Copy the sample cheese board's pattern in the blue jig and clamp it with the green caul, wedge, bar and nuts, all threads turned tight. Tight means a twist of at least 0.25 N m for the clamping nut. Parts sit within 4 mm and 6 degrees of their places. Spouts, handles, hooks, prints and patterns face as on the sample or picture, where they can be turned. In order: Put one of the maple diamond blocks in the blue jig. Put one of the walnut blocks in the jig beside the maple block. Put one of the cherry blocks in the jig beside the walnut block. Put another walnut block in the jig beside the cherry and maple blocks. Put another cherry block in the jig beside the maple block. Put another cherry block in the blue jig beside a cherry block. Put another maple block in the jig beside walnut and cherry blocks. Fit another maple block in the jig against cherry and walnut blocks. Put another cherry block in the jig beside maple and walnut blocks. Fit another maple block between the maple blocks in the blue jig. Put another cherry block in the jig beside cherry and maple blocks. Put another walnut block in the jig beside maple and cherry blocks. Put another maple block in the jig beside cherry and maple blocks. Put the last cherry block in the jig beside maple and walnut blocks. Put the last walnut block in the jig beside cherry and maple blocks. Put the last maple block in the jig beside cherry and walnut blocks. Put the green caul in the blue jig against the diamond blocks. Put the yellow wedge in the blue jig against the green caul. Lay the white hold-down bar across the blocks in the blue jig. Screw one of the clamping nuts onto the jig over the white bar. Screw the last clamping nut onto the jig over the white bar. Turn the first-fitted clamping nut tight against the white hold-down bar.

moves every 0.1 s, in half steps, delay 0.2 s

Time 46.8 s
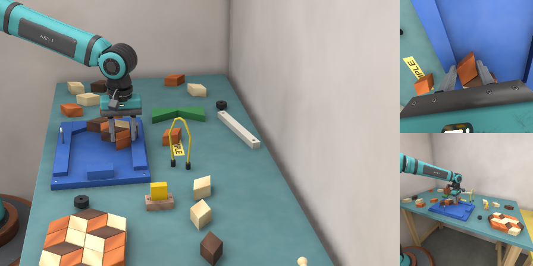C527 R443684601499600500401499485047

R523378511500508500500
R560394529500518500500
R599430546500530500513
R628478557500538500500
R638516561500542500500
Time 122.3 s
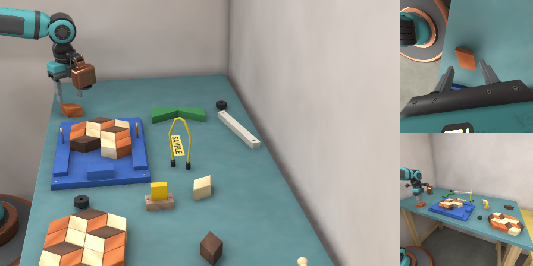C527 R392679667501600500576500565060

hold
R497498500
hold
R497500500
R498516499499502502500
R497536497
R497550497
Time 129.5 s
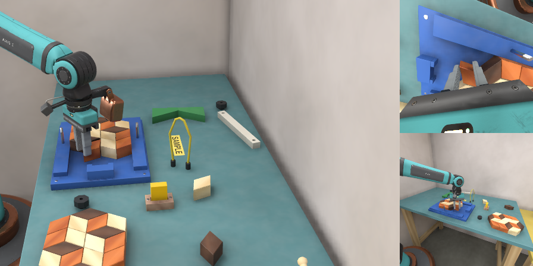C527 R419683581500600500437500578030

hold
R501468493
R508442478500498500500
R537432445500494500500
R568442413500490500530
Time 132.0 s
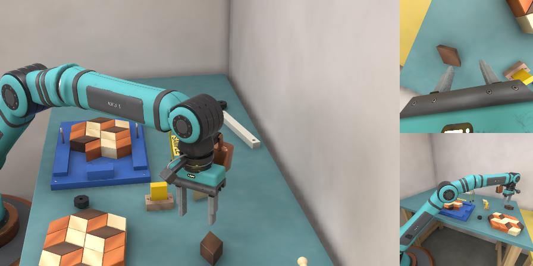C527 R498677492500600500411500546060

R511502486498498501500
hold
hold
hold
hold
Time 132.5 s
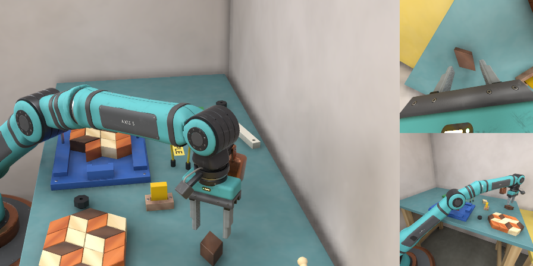C527 R504679486500600500410500544060

R498518501
R499540503501500497500
R499554503
R497550504
R496532502
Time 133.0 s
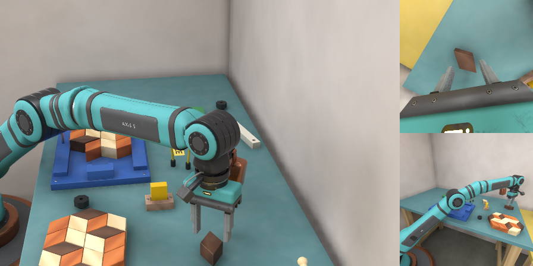C527 R504682486500600500410500544060

R496516502
hold
R498498501500500500470
R498496501
hold
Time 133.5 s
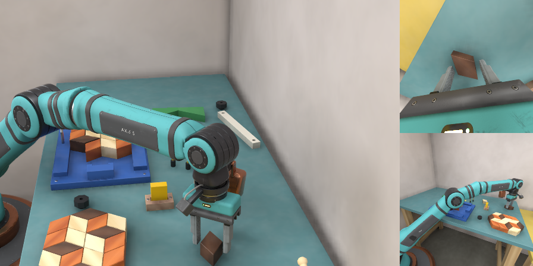C527 R504688486501600500410501544047

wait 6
R496494502
hold
hold
R488470512500506500500
R474448528500514500500
R450430558500528500500
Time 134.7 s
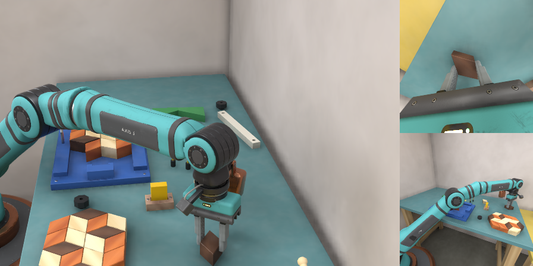C527 R504688486501600500410500544041

R425426586500540500500
R407430609500550500500
R395432623500556500500
R390436632500560500500
R387438635500562500500
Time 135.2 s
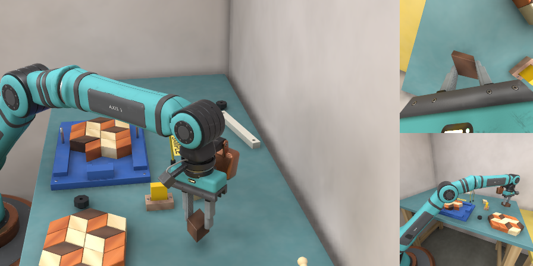C527 R495678496500600500419500559041

R385448637500564500500
R382460639501566498500
R380476640501566498500
R380488643503566499500
R381498643502566501500
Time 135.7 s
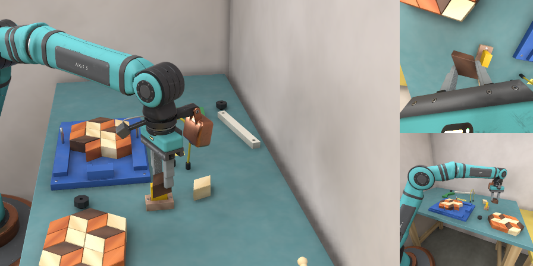C527 R475668521500600499449501586041

R381504641502568501500
R379508641502568501500
R380512642500568500500
R383514638500564500500
R389516632500562500500
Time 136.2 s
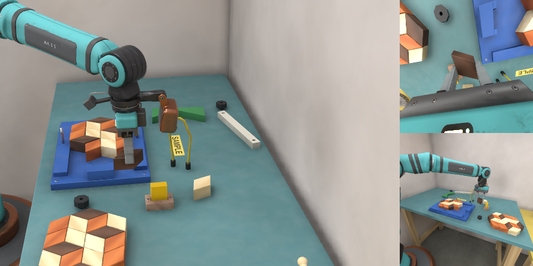C527 R453668548501600500491500600041

R407514610502552500500
R425510587502542500500
R449506560502528500500
R467502537
R481500519500508500500
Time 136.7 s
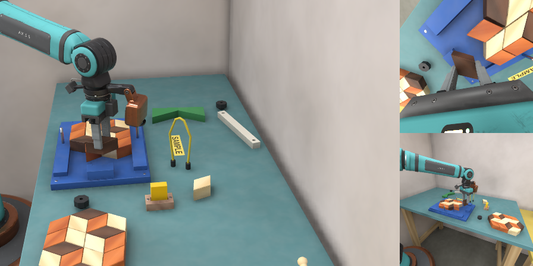C527 R433671571501600500529500596041

hold
hold
hold
R499526503501500502500
R499552503
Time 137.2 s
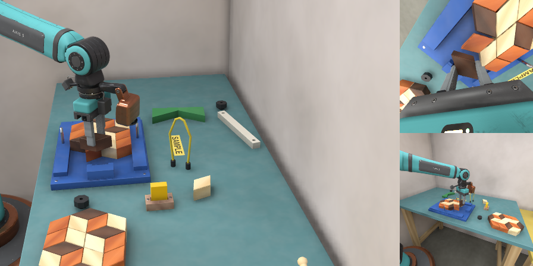C527 R429671576501600500536500593041

R499568503
R499564503
R498544501
R498526501
hold
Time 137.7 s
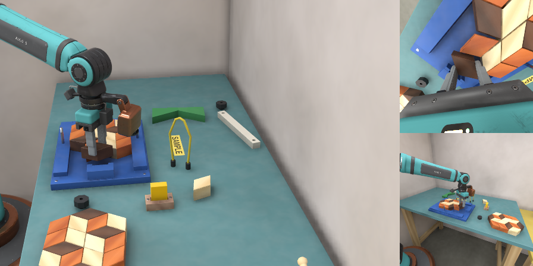C527 R430680576499600500536500593041

R498502501500500500510
R498500501500500500506
R498498501502502499500
R496490501513502495500
R496482501526500490500
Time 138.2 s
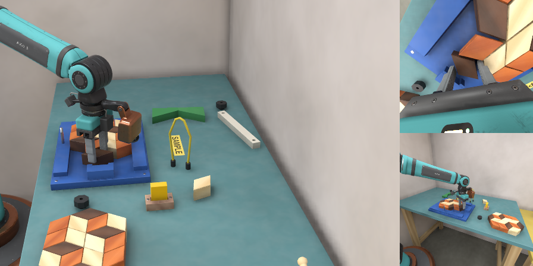C527 R430683576500600500536500593047

R494478502537500485500
R496478501539500485500
R499484509531500486500
R503488518
R506494526
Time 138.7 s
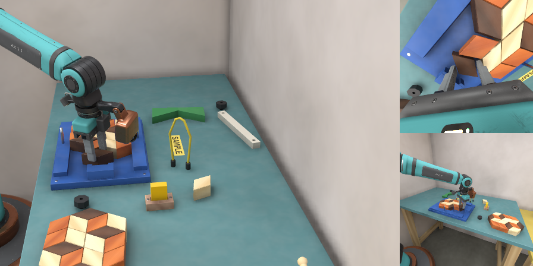C527 R429681576505599515536484592047

R506496528
hold
hold
R500496504
hold
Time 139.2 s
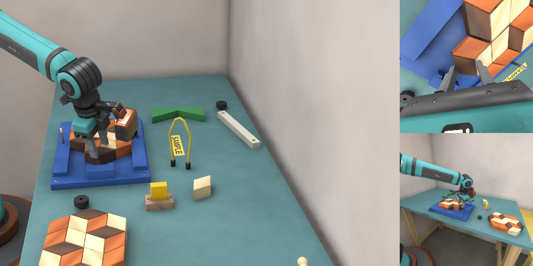C527 R431680580509597523535475590047

hold
hold
R510478487499508503500
R529460474498518505500
R569456456495536510500
R608466441494556516513
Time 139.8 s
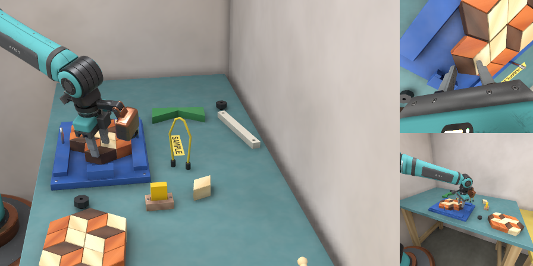C527 R431679579509597523536475590047

R639480433492570520500
R655492429490578519500
R659498429488580518500
R659504429488582516500
R662510430488582513500
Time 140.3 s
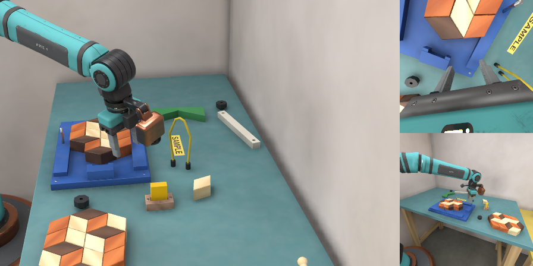C527 R453674568505599516570485570060

R660514428486582512500
R654518431485578510500
R642520437486572507500
R617518449488560505500
R588514460491546502500
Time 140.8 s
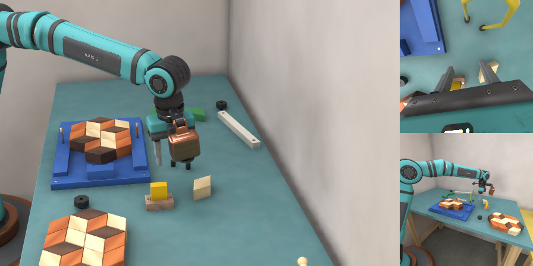C527 R484676554501600505597497526060

R558506475494532501500
R533502486
R516500494498510500500
R506498498
hold
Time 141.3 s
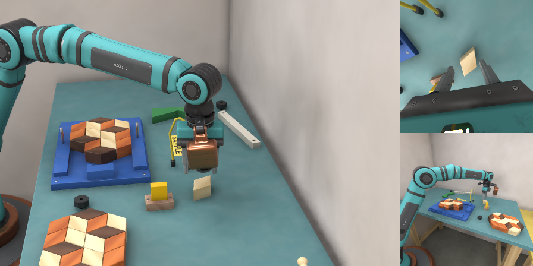C527 R499679548500600500600500499060

R498496500
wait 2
R498520500
R498540502
R498554502
R498550502
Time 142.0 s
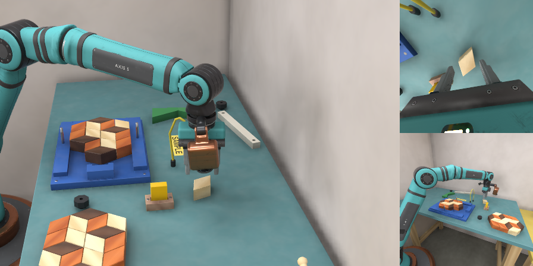C527 R499680548500600500600500498060

R496534500
hold
hold
R498500502500500500470
R498498502
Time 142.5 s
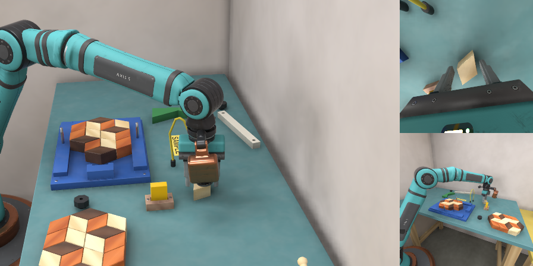C527 R499688547500600500600500499060

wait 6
R498498500
hold
hold
R486474506500494500500
R470450512500488500500
R432428527498474500500
R398420542498462500500
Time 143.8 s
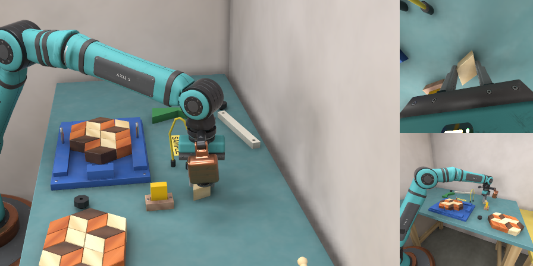C527 R499688548500600500600500499041

R368422553500450500500
R354426560500446500500
R349434562500442500500
R344444562500440500500
R340460563500438500500
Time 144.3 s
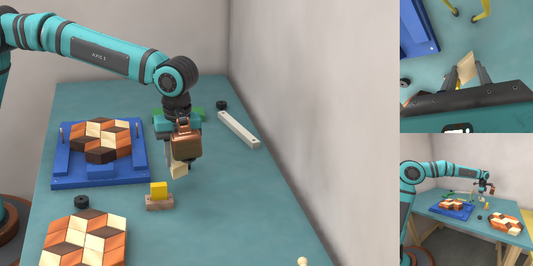C527 R482675555500600500597500523041

R338474564500438500500
R338488564499438502500
R337498564499438502500
R336506566500438503500
R336510565502438501500
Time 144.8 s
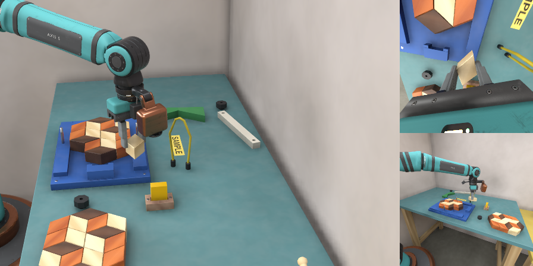C527 R452668566501600500581500559041

R344512564501440501500
R357512557500446500500
R383510546500456500500
R411508535500466500500
R440504524500478500500
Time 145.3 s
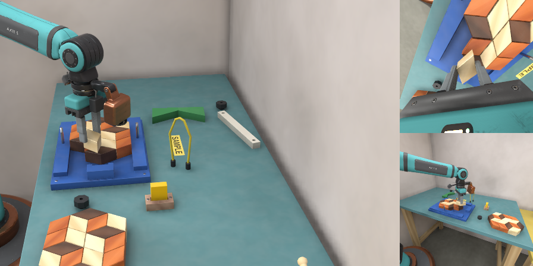C527 R423670578500600500551500586041

R463502515500486500500
hold
hold
hold
hold
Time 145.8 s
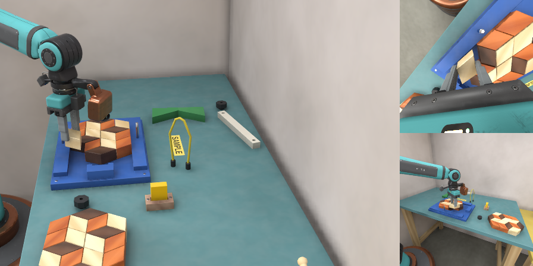C527 R411672583500600500537500593041

R498516501
R502534499
R507540497
R515534494
R513526495
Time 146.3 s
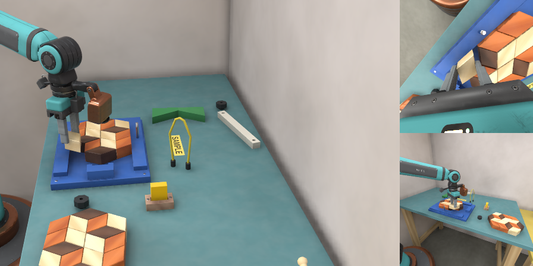C527 R410675583500600500537500593041

R507526497
R500528500
R498528501
R498524501
hold
